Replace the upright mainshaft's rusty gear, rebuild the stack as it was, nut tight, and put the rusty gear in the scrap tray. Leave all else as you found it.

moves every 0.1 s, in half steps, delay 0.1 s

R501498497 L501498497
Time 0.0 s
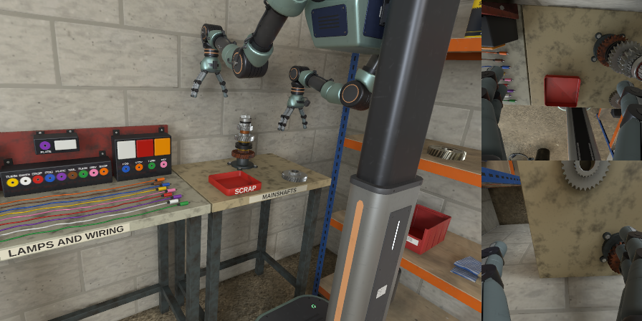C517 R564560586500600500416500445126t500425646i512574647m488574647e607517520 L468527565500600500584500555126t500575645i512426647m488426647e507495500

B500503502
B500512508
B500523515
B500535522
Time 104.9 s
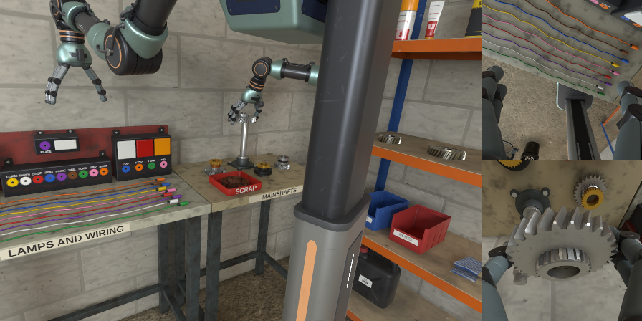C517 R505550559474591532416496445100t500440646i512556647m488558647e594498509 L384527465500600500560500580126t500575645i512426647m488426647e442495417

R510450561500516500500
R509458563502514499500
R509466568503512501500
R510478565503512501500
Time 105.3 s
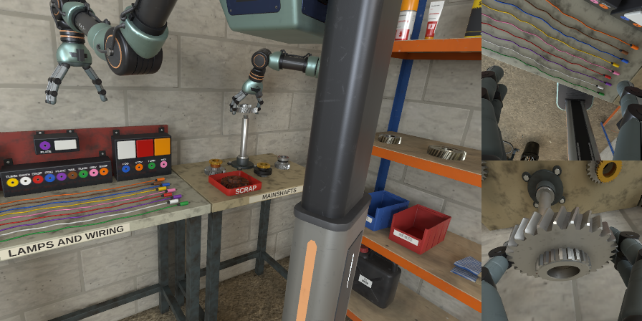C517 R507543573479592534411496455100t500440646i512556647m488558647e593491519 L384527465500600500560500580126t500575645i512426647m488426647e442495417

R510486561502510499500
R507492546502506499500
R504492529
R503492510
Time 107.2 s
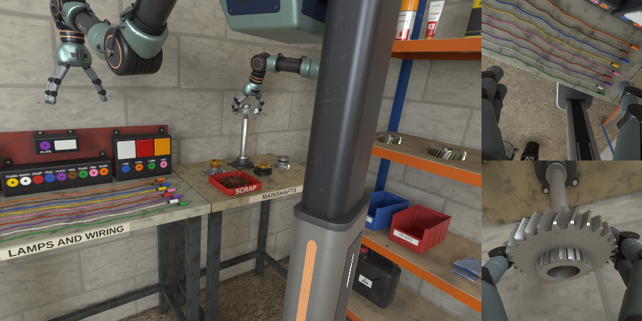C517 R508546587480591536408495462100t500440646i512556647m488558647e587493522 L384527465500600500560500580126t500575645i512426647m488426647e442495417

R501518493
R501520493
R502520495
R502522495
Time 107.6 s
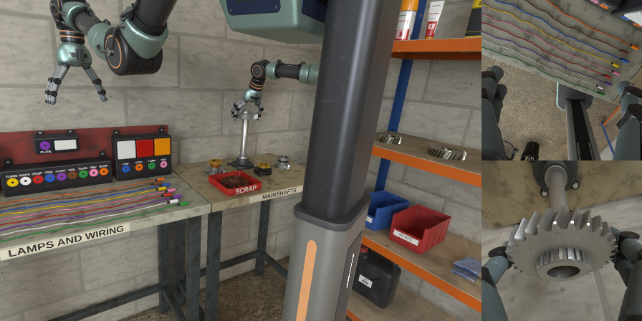C517 R508552587480591537408495461100t500440646i512556647m488558647e585497518 L384527465500600500560500580126t500575645i512426647m488426647e442495417

R502526495
R502528495
R502532495
R502532495
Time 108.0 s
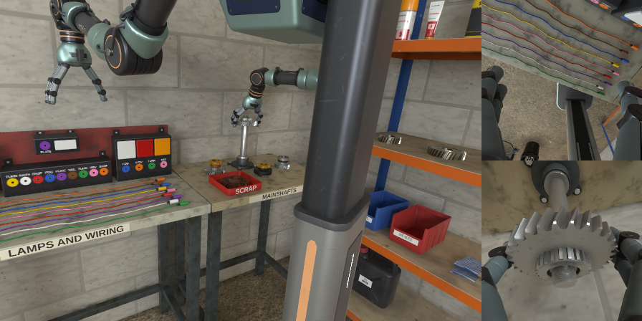C517 R508561587480591537408495461100t500440646i512556647m488558647e583501515 L384527465500600500560500580126t500575645i512426647m488426647e442495417

R502532495
R502532495
R502532495
R502532495
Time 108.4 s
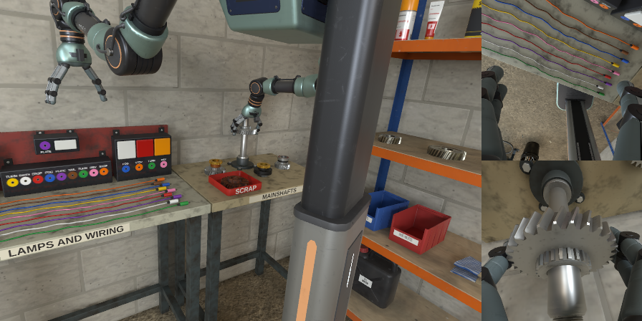C517 R508571587480591537408495461100t500440646i512556647m488558647e579505512 L384527465500600500560500580126t500575645i512426647m488426647e442495417

R502532495
R502532495
R502530495
R502532495
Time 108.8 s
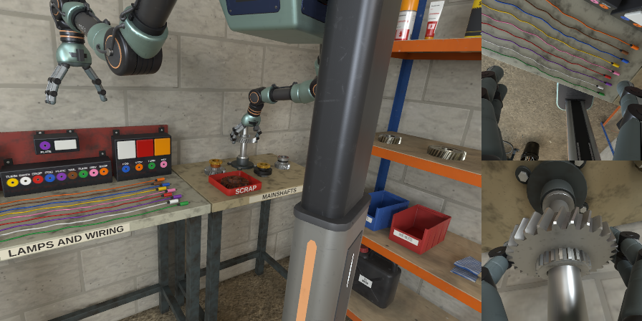C517 R508581587480591537408495461100t500440646i512556647m488558647e574508509 L384527465500600500560500580126t500575645i512426647m488426647e442495417

R502532495
R502532495
R502532495
R502526495
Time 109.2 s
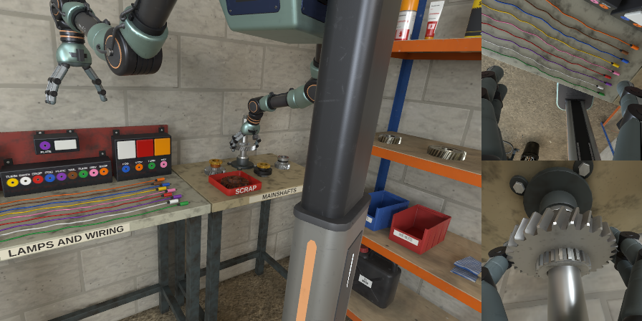C517 R508590587480591537408495461100t500440646i512556647m488558647e569510508 L384527465500600500560500580126t500575645i512426647m488426647e442495417

R502520495
R502514495
R501514497t500521501i500484500m500482501
Rt500507501i500495501m500494501
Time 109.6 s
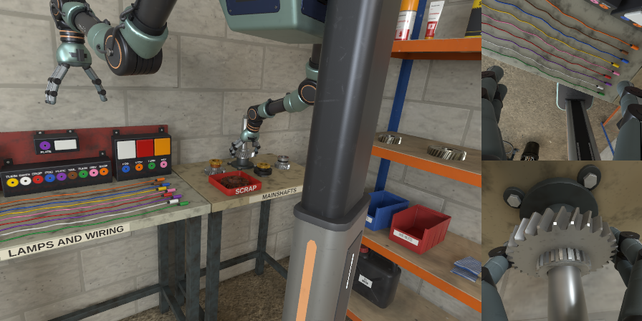C517 R508598587480591537408495461100t500440646i512556647m488558647e565511507 L384527465500600500560500580126t500575645i512426647m488426647e442495417

R502498495t500499500i500501500m500501500
Rt500498500i500502500m500502500
Rt500497500i500503500m500503500
Rt500497500i500504500m500504500
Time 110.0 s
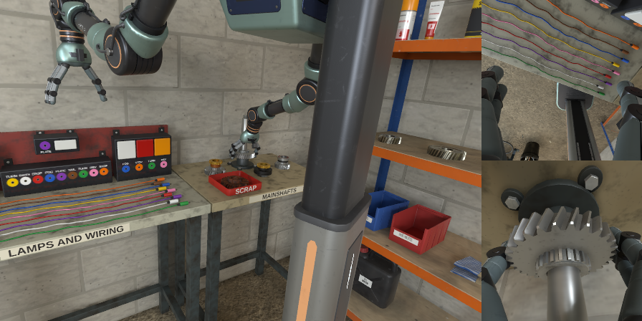C517 R508599587479590538408495461104t500437645i512558647m488560647e563511507 L384527465500600500560500580126t500575645i512426647m488426647e442495417

Rt500494500i500508500m500506500
Rt500496500
Rt500498500
hold
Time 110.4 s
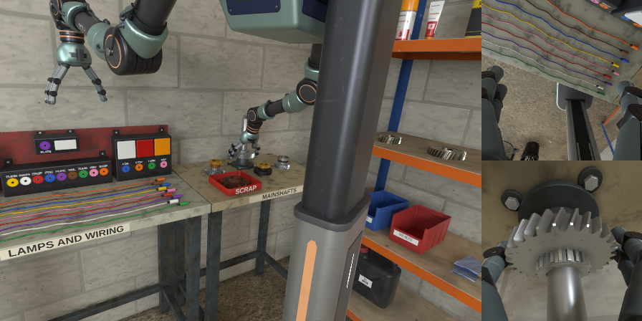C517 R508599587479590537408495461115t500433645i512564647m488565647e563511507 L384527465500600500560500580126t500575645i512426647m488426647e442495417

hold
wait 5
R502498499
hold
hold
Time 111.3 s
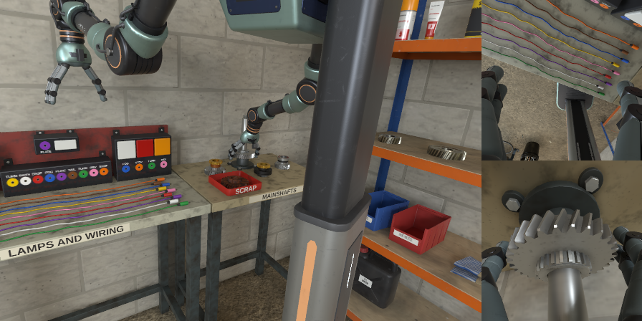C517 R508599587480590537408495461118t500432645i512566647m488567647e563511507 L384527465500600500560500580126t500575645i512426647m488426647e442495417

hold
R504478491
R510456481500502500500
R521442466
R526436455500506500500
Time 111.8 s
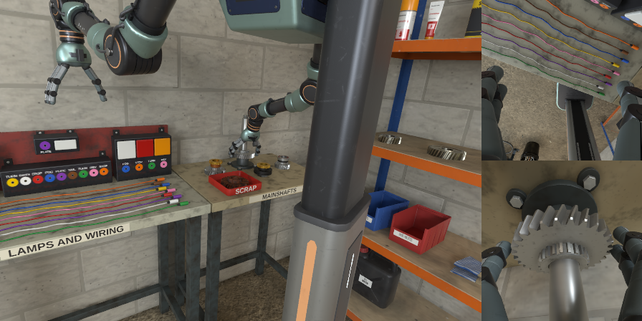C517 R509595586480591537408495462118t500432645i512566647m488567647e568511506 L384528465500600500560500580126t500575645i512426647m488426647e442495417

R531442440499510498500
R535452434499514498500t500505500i500496500m500496500
R539470429498520496500t500513500i500489500m500488500
R541484428498524496500i500489500
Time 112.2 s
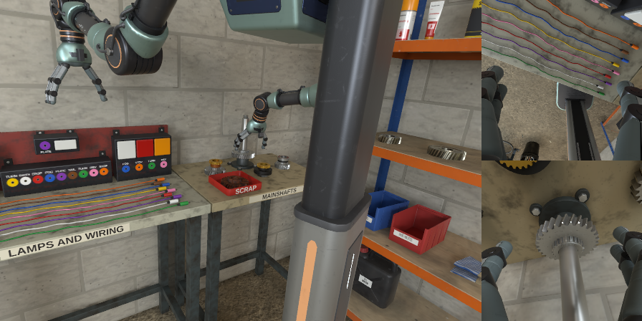C517 R516583574483591538405496468116t500433645i512566647m488566647e584508502 L384527465500600500560500580126t500575645i512426647m488426647e442495417

R545494426498526496500t500509500i500489500m500489500
R544500429500524496500t500505500i500489500m500489500
R541514437500524496500t500504500i500489500m500489500
R535528452499522498500t500505500i500490500m500490500
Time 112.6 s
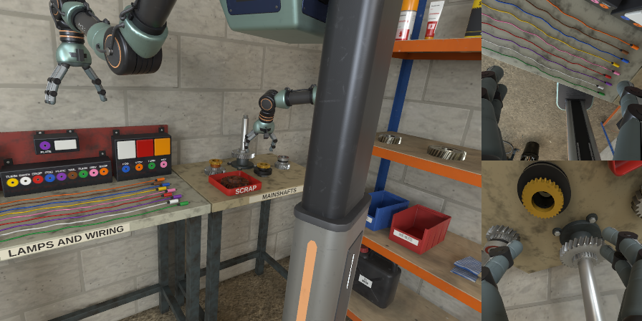C517 R525581559493591540401499486090t500445646i512552647m488552647e594507493 L384527465500600500560500580126t500575645i512426647m488426647e442495417

R523536474499514498500t500507500i500496500m500496500
R511536494499506498500t500508500i500497500m500497500
R503522501t500501500i500497500m500497500
Rt500508500i500489499m500489499
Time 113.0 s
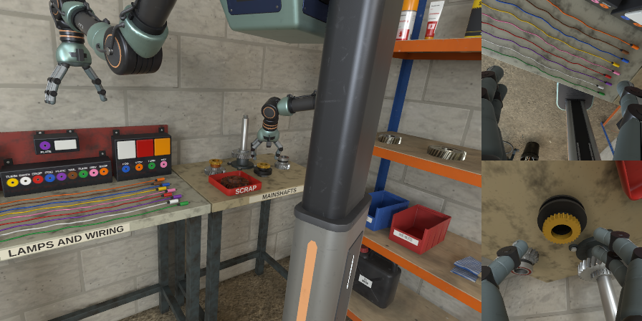C517 R531589552499592540400500497075t500452646i512544647m488544647e594509487 L384527464500600500560500580126t500575645i512426647m488426647e442495417

Rt500502500i500499500m500499500
Rt500505500i500497500m500497500
R502498499t500500499i500505500m500505500
R500510504t500500499
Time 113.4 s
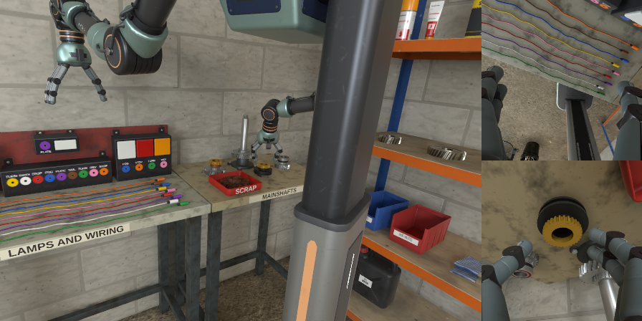C517 R531590553499592540400500498066t500456646i512539647m488539647e593509486 L384527465500600500560500580126t500575645i512426647m488426647e442495417

R498522510t500499500i500503500
R499530512
R500532513t500505500i500496500m500495500
R501524511t500512500i500488500m500488500
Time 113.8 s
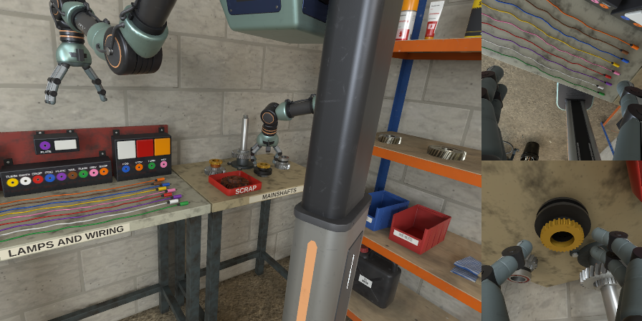C517 R531594555499592539400500497069t500456645i512542647m488542646e590511487 L384527465500600500560500580126t500575645i512426647m488426647e442495417

R501516506t500512500i500488500m500488500
R503508501t500507500i500493500m500493500
Rt500506499i500496499m500495499
Rt500517496i500490498m500488498
